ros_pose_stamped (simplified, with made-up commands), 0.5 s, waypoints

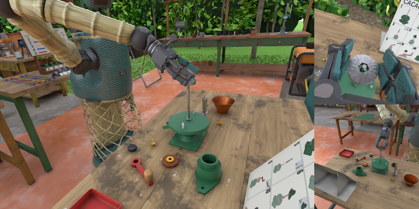R 863 -194 273, 80 18 -57, 22 -98 0, 57. Base. Camera 1207 -730 453, -63 66 -41, 74 66 -8
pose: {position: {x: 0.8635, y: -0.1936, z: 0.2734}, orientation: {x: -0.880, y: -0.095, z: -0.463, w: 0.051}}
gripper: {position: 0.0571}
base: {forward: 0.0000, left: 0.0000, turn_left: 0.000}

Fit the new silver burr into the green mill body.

pose: {position: {x: 0.8637, y: -0.1935, z: 0.1667}, orientation: {x: -0.879, y: -0.095, z: -0.464, w: 0.052}}
gripper: {position: 0.0473}
